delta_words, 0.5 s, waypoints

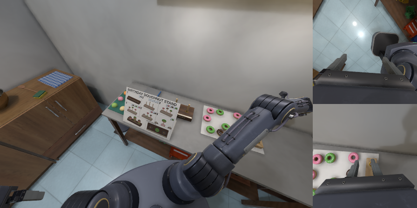R 718 581 435, 10 87 49, 98 1 -21, 36. L -432 444 -20, 0 100 0, 96 0 26, 110. Base. Camera 1531, 0 75 66, 100 0 0

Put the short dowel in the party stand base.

R right 27 down 14 near 4 cw 5 tipright 1 L right 0 B500500500
